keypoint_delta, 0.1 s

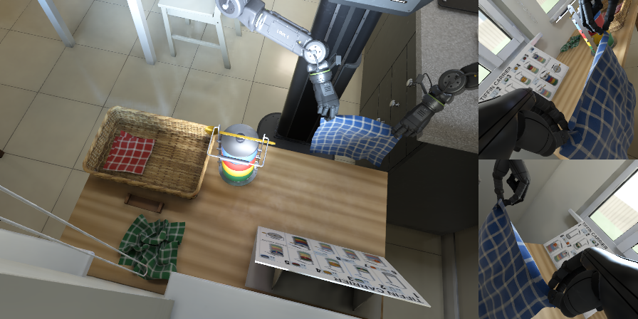R 317 862 561, 8 97 -22, 34 -24 -91, 0, tips 14 36 102, 20 48 104, 6 48 104, -8 36 47, -19 35 43. L 541 873 510, -8 99 -7, 73 10 67, 0, tips 13 -37 102, 20 -47 104, 5 -47 104, -9 -36 47, -18 -35 43. Base. Camera 1069, 4 91 42, 100 -4 0

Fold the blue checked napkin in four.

R500501499t500503499i499498500m500499499r500500500l501500500 L500500499t500497499i499502500m500502499r500500500l501501501 B500500500
